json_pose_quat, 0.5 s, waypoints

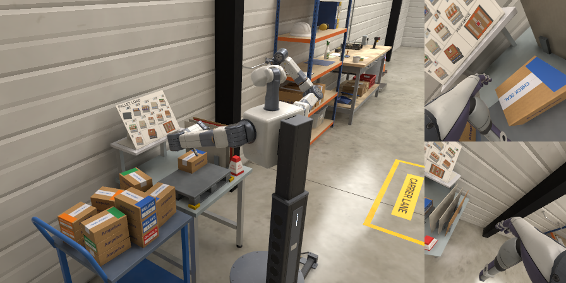R 489 -428 602, 0 0 -100, 100 0 0, 96, tips 15 -12 123, 21 106 124, 4 106 125, -13 107 122, -28 104 102. L 625 124 207, -4 11 -99, -96 -27 1, 96, tips 15 28 114, 21 -121 115, 4 -122 116, -12 -123 111, -29 -119 91. Base. Camera -1047 1265 1202, 71 -57 -41, -63 -78 -1
{"right": {"position": [0.489, -0.428, 0.602], "rotation": [0.001, -0.707, -0.707, 0.000], "gripper": 0.096, "thumb": [0.015, -0.012, 0.123], "index": [0.021, 0.106, 0.124], "middle": [0.004, 0.106, 0.125], "ring": [-0.013, 0.107, 0.122], "little": [-0.028, 0.104, 0.102]}, "left": {"position": [0.625, 0.124, 0.207], "rotation": [0.033, -0.796, 0.603, 0.050], "gripper": 0.096, "thumb": [0.015, 0.028, 0.114], "index": [0.021, -0.121, 0.115], "middle": [0.004, -0.122, 0.116], "ring": [-0.012, -0.123, 0.111], "little": [-0.029, -0.119, 0.091]}, "base": [0.000, 0.000, 0.000]}

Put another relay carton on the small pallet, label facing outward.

{"right": {"rotation": [0.000, -0.707, -0.707, 0.000]}, "left": {"position": [0.516, 0.295, 0.234], "rotation": [0.028, -0.818, 0.572, 0.056], "index": [0.021, -0.122, 0.115], "little": [-0.028, -0.119, 0.091]}}
